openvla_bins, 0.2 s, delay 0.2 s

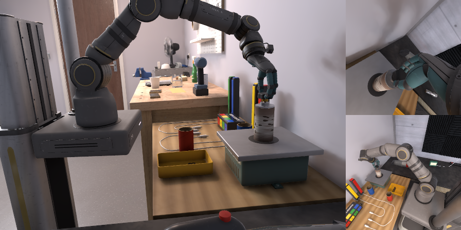R 267 -61 704, 6 97 24, 15 23 -96, 31, tips 12 16 104, 17 60 105, 4 60 105. Base. Camera 365, -5 -97 -24

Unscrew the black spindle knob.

127 128 129 123 48 109 50 128 128 128 128 128 128 128 128 128 128 128 128
